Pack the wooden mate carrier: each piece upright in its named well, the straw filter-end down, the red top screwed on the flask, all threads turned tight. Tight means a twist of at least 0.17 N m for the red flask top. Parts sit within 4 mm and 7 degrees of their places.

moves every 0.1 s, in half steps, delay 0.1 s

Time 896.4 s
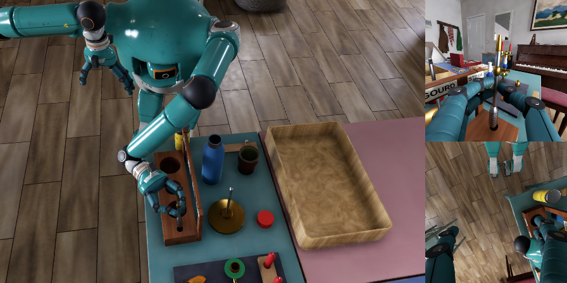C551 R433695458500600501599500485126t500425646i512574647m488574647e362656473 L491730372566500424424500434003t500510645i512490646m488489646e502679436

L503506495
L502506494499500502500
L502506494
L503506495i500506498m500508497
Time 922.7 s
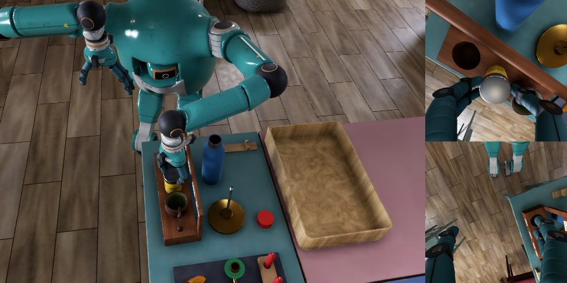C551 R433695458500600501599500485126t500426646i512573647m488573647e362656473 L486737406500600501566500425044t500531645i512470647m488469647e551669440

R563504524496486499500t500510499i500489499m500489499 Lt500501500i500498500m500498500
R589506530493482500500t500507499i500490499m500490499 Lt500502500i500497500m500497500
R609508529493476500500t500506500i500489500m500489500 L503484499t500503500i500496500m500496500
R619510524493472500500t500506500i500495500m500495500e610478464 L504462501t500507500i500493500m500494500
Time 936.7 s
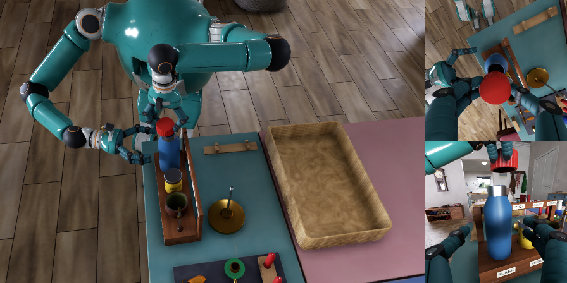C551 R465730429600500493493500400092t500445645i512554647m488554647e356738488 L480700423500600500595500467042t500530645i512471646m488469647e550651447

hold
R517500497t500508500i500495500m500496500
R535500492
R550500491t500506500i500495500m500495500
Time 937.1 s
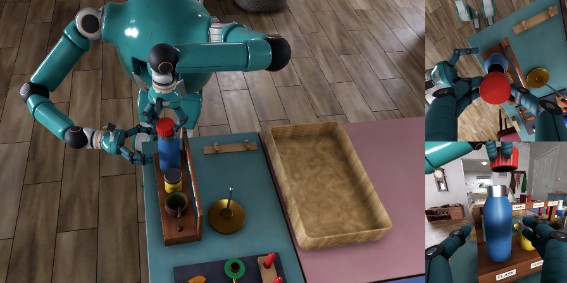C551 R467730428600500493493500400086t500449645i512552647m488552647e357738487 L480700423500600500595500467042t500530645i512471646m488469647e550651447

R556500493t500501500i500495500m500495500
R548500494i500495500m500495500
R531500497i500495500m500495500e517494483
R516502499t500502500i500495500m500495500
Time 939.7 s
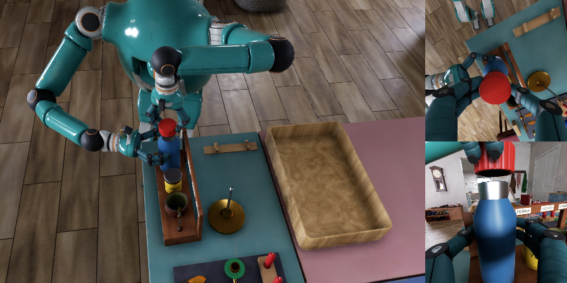C551 R479730427600500493493500400061t500460645i512538646m488538646e365738480 L482705427500600500594500467042t500530645i512471646m488469647e553652447

L502510504
L500510500
L498510499e497498501
L499512502
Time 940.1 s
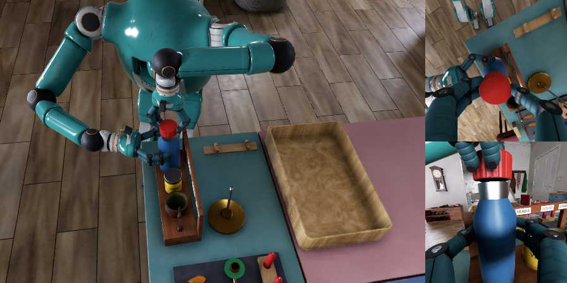C551 R479730427600500493493500400061t500460645i512538646m488538646e365738480 L482707427500600500594500467042t500530645i512471646m488469647e554653447

L499510502
L500510500
L500512500
L500510500
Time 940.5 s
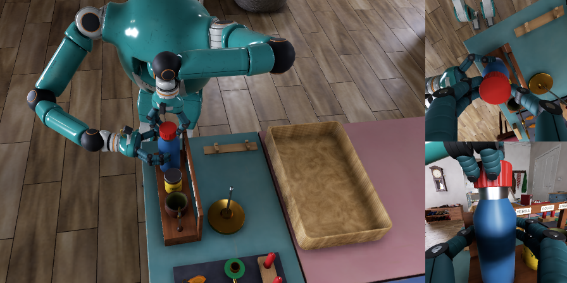C551 R479730427600500493493500400061t500460645i512538646m488538646e365738480 L482709427500600500594500467042t500530645i512471646m488470646e554653447

L500500500
hold
L500500500
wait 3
L501502498498524499500
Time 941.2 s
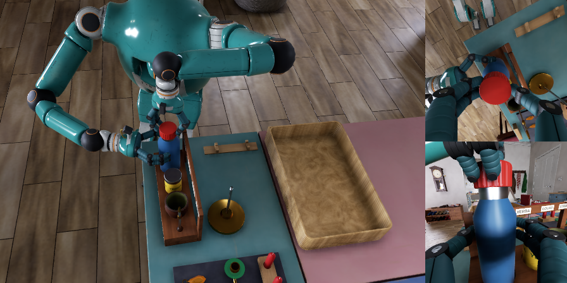C551 R479730427600500493493500400061t500460645i512538646m488538646e365738480 L482709428500600500594500467042t500530645i512471646m488470646e554653447

L501502498498552499500
L500502500499576497500
L500502500499594497500
L498502499500602500500e502514494
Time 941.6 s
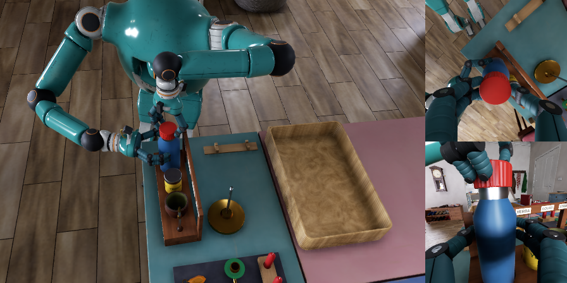C551 R479730427600500493493500400061t500460645i512538646m488538646e365738480 L482709427500600499578500437042t500530645i512471646m488470646e554655446

L500502500498604499500
L500502500498604499500
L498502499498604499500
L498502499498604499500e499512494
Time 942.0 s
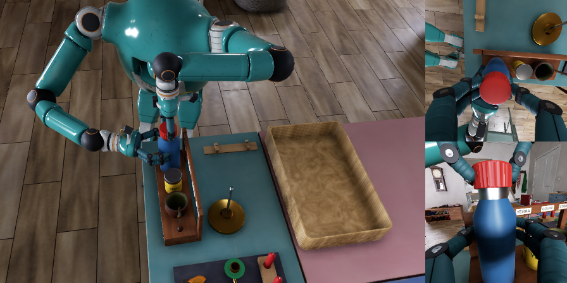C551 R479730427600500493493500400061t500460645i512538646m488538646e365738480 L482709427499600500511500401042t500530645i512471646m488470646e554658445

L497502501498604499500
L499502502498604499500
L499504502497604501500
L499504502499604502500e499514494
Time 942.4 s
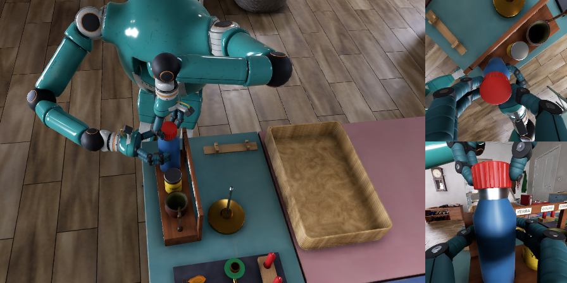C551 R479730427600500493493500400061t500460645i512537646m488537646e365738480 L481709427500600501437501422042t500531645i512471646m488470646e553662443

L499504502500604500500
L499504502499604502500
L501504503499606502500
L499504504499606502500e504512498
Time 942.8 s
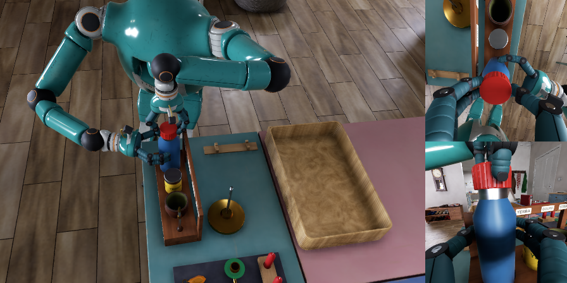C551 R479730427600500493493499400061t500460645i512537646m488537646e365738480 L481709427500600501401500489042t500531645i512472646m488470646e553665441

L499504504499604502500
L501504503500604500500
L501504503500604500500
L501504503500604500500e502514497
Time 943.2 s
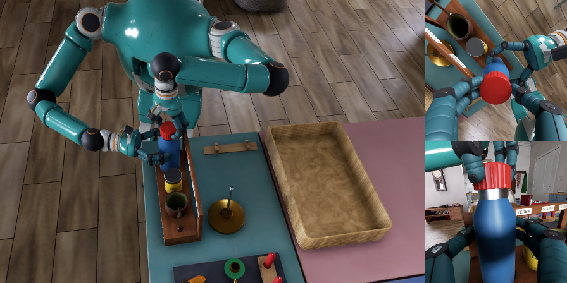C551 R479730427600500493493499400061t500460645i512537646m488537646e365738480 L481710428501600500422501563042t500530645i512471646m488470646e552668440

L502504504502604501500e506502502
L503504502502604501500e508492506
L503504502500604500500
L503504502500604500500
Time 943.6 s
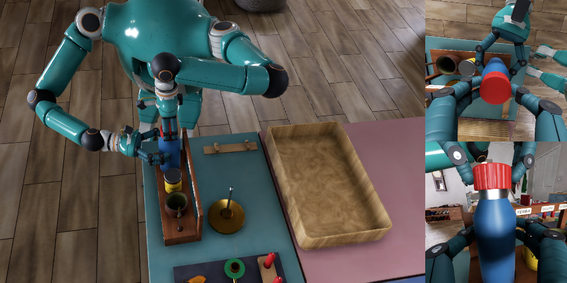C551 R479730427600500493493500400061t500460645i512537646m488537646e365738480 L481710428501600499490501599042t500530645i512471646m488470646e552669440

L502504501503606499500e502498501
L503504499501606498500
L504502501501604498500e504502501
L504502501501604498500
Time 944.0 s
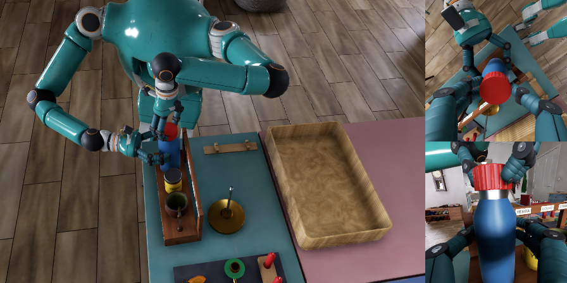C551 R479730427600500493493500400061t500460645i512537646m488537646e365738480 L481710428500600499556500583042t500530645i512471646m488470646e552669440

L503504499500596500500
L503504499501560498500
L503502499501522498500
hold
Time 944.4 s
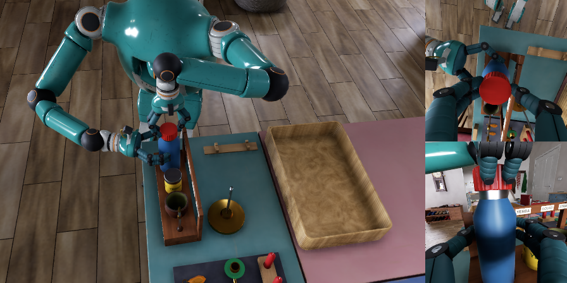C551 R479730427600500493493500400061t500460645i512537646m488537646e365738480 L481710428500600499597500523042t500530645i512471646m488470646e552672439

hold
L500500500500500500500
hold
hold
hold
L500500500
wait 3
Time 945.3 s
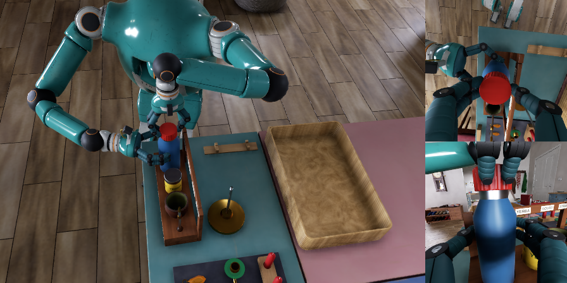C551 R479730427600500493493500400061t500460645i512537646m488537646e365738480 L481710428499600499598501521042t500530645i512471646m488470646e552672439

Lt500478493i500517495m500519494
L502502501t500489498i500508498m500509498
L503502502501498498500t500501500i500500501m500500501
L504502501t500502500i500499500m500499500
L503504499500494500500t500503500i500498500m500498500
L502504501500476500500t500503500i500497500m500497500
L502502501501454498500t500505500i500494500m500495500
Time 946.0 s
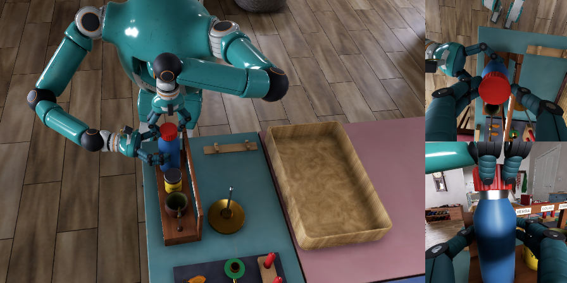C551 R479730427600500493493500400061t500460645i512538646m488537646e365738480 L482710428500600499598500522047t500532645i512469647m488467647e553672440

L500500500501426498500i500494500
L500500500500406500500t500503500i500495499
L499500502500398500500i500498500m500499500e501480506
L499500502502396501500i500501500m500501500
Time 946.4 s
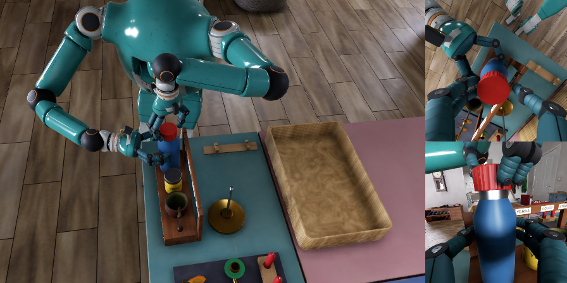C551 R479730427600500493493500400061t500460645i512538646m488537646e365738480 L482710428501600499573500568057t500537645i512462647m488463647e553671440

L497498501502396501500i500501500
L497500501502398501500
L497500501500398500500e503482507
L498500499500396500500
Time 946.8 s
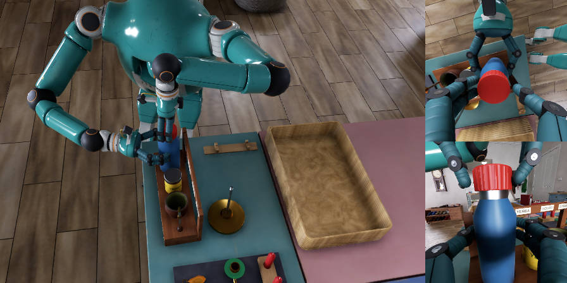C551 R479730427600500493493500400061t500460645i512538646m488537646e365738480 L481710428500600500504500600057t500538645i512463647m488463647e553667441

L498498499500396500500
L500498500502396501500
L500500500502396501500e503484507
L498500499502396501500
